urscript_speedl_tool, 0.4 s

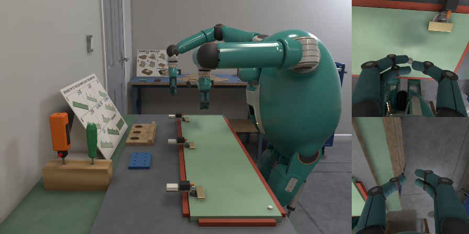R -13 344 1747, 1 100 1, -1 -1 100, 18, tips 0 -18 145, 12 17 147, -12 17 147. L 130 345 1360, 1 100 0, -2 1 100, 3, tips 0 11 130, 12 -11 132, -12 -6 129. Base. Camera 461, 0 27 96, 100 -1 0

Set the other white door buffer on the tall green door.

speedl(in_tool([0.000, 0.000, 0.000, 0.00, 0.00, 0.00]), a=5) # right
rq_move(217) # right
set_thumb([0.000, 0.000, 0.000]) # right
set_index([0.000, 0.000, 0.000]) # right
set_middle([0.000, 0.000, 0.000]) # right
speedl(in_tool([-0.151, 0.186, 0.032, 0.00, 0.00, 0.00]), a=5) # left
rq_move(254) # left
set_thumb([0.000, 0.000, 0.000]) # left
set_index([0.000, 0.000, 0.000]) # left
set_middle([0.000, 0.000, 0.000]) # left
set_base([0.000, 0.000, 0.000])
